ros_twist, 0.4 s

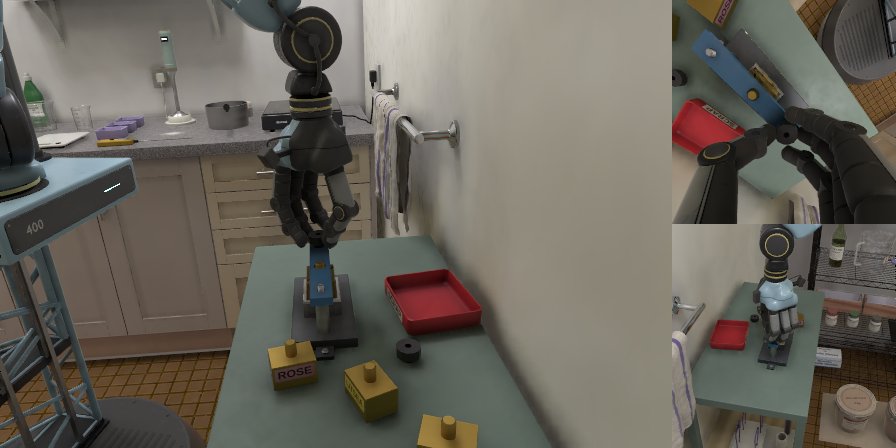R 641 1 109, 0 0 -100, -86 50 0, 25, tips 0 -22 176, 30 10 174, 0 26 179, -30 8 174. Camera 819 -663 403, -21 90 -38, 98 20 -5

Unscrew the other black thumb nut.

twist: {linear: {x: -0.002, y: 0.002, z: 0.000}, angular: {x: 0.00, y: 0.00, z: 0.00}}
gripper: {position: 0.025}
thumb: {thumb_x: 0.000, thumb_y: -0.047, thumb_z: 0.018}
index: {index_x: 0.000, index_y: 0.000, index_z: 0.000}
middle: {middle_x: 0.000, middle_y: 0.058, middle_z: 0.018}
ring: {ring_x: 0.000, ring_y: 0.000, ring_z: 0.000}
